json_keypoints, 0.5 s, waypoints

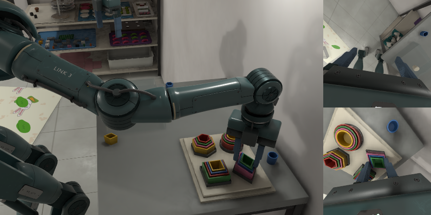R 427 -661 58, -1 0 -100, 39 -92 0, 39. L 466 -5 188, 0 0 -100, 0 -100 0, 110. Base. Camera -98 -948 612, 53 62 -58, 76 -65 0
{"right": {"points": [428.4, -661.0, 178.0, 415.2, -633.8, 58.1, 438.5, -688.2, 57.8]}, "left": {"points": [465.6, -4.8, 307.5, 465.6, -69.8, 187.5, 465.6, 60.2, 187.5]}, "base": [0.0, 0.0, 0.000]}

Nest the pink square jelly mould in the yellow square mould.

{"right": {"points": [430.0, -658.7, 185.8, 417.1, -632.2, 66.0, 439.5, -684.7, 65.6]}, "left": {"points": [465.7, -5.0, 307.5, 465.7, -70.0, 187.5, 465.7, 60.0, 187.5]}, "base": [-0.1, 0.0, 0.000]}
